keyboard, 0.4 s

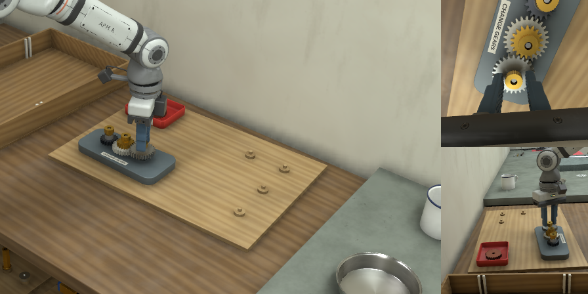R -93 869 1345, 0 100 0, 13 0 99, 27. Base. Camera 948, 5 54 84, 100 -9 0

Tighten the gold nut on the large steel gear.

> a1 r1 q47
